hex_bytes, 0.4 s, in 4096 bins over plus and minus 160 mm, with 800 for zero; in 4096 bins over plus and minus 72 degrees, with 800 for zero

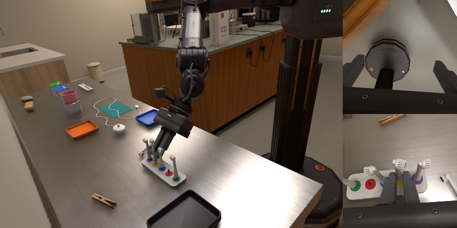R -81 370 511, -55 70 -46, -63 3 78, 10. L 457 121 534, 0 100 0, -100 0 10, 110. Camera 417, -5 45 89, 99 11 0

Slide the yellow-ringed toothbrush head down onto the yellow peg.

7A17FD861800800800FFD800800800800800800000
